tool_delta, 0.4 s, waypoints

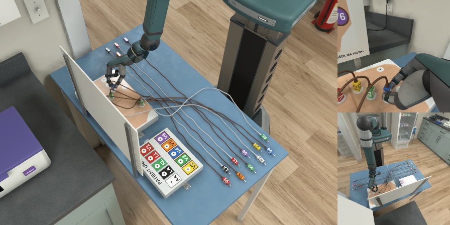R -218 1132 890, -21 78 -59, -95 -3 30, 1, tips 17 35 124, 17 58 125, 7 45 63. Base. Camera 1199, 1 83 55, 100 -1 0

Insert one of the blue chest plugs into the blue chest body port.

R497500503500500500499t504535482i507467481m500500501 B500500500
